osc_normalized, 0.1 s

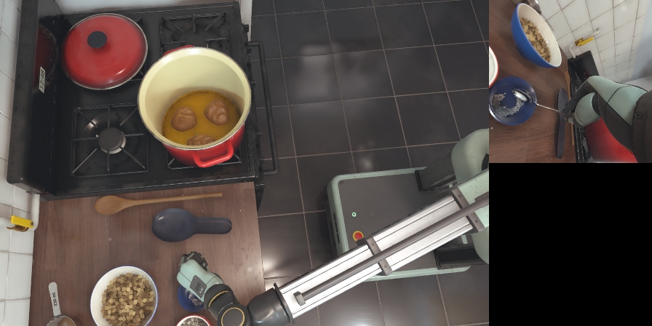R 840 126 89, -9 -52 -85, 88 -44 17, 0, tips 14 40 124, 24 50 126, 5 53 125, -11 43 56. Camera 739 177 1059, -4 -29 -96, -100 10 1

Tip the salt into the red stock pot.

[0.003, 0.001, -0.025, 0.000, 0.000, 0.000, 1.00, 0.000, 0.000, 0.000, 0.000, 0.000, 0.000, 0.000, 0.000, 0.000, 0.000, 0.000, 0.000]
